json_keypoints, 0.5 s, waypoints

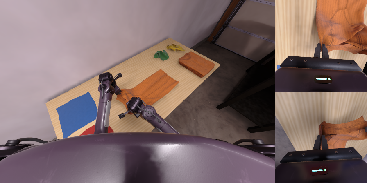R 353 25 944, 22 5 -97, 75 63 20, 4. L 505 153 943, 11 -18 -98, -77 -64 4, 4. Base. Head 0 58. Camera 123 0 1577, 53 0 -85, 0 -100 0
{"right": {"points": [326.7, 18.5, 1060.5, 343.9, 17.5, 941.1, 361.9, 32.4, 946.0]}, "left": {"points": [492.3, 174.7, 1060.3, 496.0, 144.9, 943.5, 514.6, 160.5, 942.7]}, "base": [0.0, 0.0, 0.000], "head": [0.000, 1.014]}

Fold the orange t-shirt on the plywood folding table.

{"right": {"points": [362.6, -25.1, 1109.3, 381.9, -25.1, 990.4, 397.4, -12.2, 994.7]}, "left": {"points": [523.6, 131.8, 1109.2, 533.5, 103.1, 992.6, 549.4, 116.5, 992.5]}}
